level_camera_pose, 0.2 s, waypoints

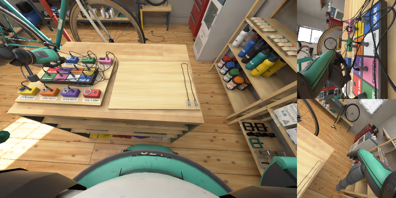R 327 43 434, 0 100 0, 5 0 100, 96, tips 15 -12 123, 21 106 124, 4 106 125, -13 107 122, -28 104 102. L -515 386 463, -34 82 46, -74 7 -67, 1, tips 18 -35 106, 19 -56 108, 6 -45 62, -10 -43 56, -22 -42 51. Base. Head 3 53. Camera 468, -1 86 51, 100 1 0
R582511359500600500505500600096t500500500i500500500m500500500r500500500l500500500 L371597366466582546426507433001t500500500i500500500m500500500r500500500l500500500 B500500500 E500500

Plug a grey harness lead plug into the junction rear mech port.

R582511358500600500505500600096 L371597366466582546426507433000t501493497i501507497r500500501l501500501
